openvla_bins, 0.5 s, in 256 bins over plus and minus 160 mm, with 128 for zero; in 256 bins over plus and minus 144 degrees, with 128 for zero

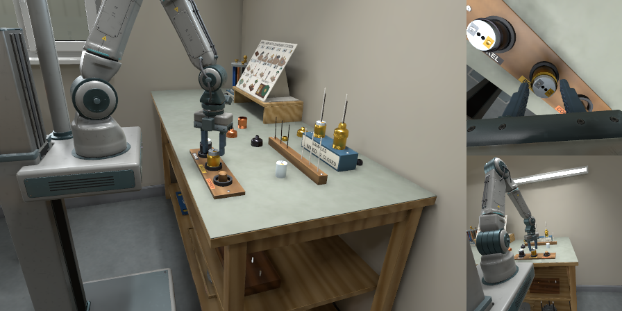R -62 -17 962, -2 92 40, 92 17 -35, 47. Base. Camera 432, 2 -92 -39

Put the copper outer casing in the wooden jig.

130 109 130 128 128 128 110 128 128 128
